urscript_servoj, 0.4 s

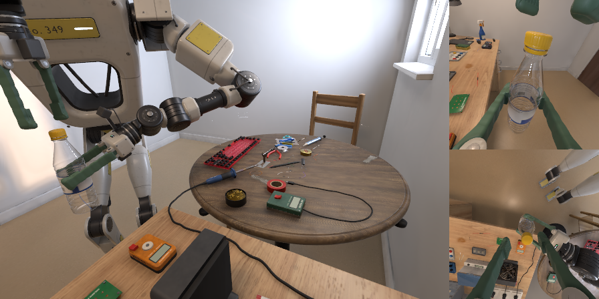R joints 146 2 -102 110 -69 19 133, 437 16 322, 4 4 -100, -92 39 -3, 63. L joints 56 48 -76 127 1 -22 -139, 442 19 172, 47 -81 -35, -87 -50 -1, 53. Torso joints 449. Camera 991 288 415, -90 21 -39, 25 96 -7
servoj([2.5410, 0.0268, -1.7811, 1.9226, -1.1961, 0.3313, 2.3247]) # right
rq_move(125) # right
servoj([0.9746, 0.8404, -1.3246, 2.2196, 0.0182, -0.3911, -2.4340]) # left
rq_move(145) # left
set_torso([0.449])

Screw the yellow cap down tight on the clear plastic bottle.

servoj([2.5929, 0.2719, -1.7311, 2.2504, -1.1398, 0.0949, 2.4281]) # right
rq_move(111) # right
servoj([0.9299, 0.9201, -1.3032, 2.2770, 0.0680, -0.4475, -2.4118]) # left
rq_move(150) # left
set_torso([0.450])
